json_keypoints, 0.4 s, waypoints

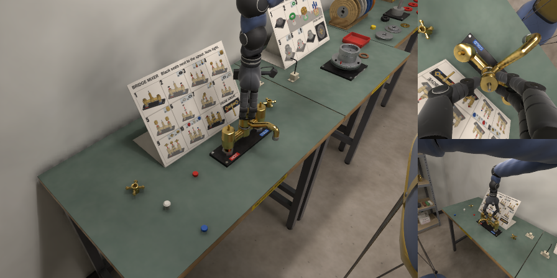R 617 -327 151, 0 0 -100, -45 89 0, 29, tips 0 -25 176, 15 26 178, -15 27 178. Camera 312 507 844, 34 -64 -69, -88 -47 0
{"arm": {"points": [617.1, -327.2, 271.0, 628.3, -348.6, 150.9, 606.1, -304.8, 151.1], "thumb": [0.0, -25.1, 176.0], "index": [15.2, 26.1, 177.9], "middle": [-15.2, 27.0, 177.7]}}

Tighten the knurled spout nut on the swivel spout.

{"arm": {"points": [615.6, -327.9, 272.0, 611.5, -343.4, 152.0, 620.1, -311.3, 152.1], "thumb": [0.0, -6.9, 169.0], "index": [15.2, 9.6, 172.7], "middle": [-15.2, 10.8, 172.6]}}
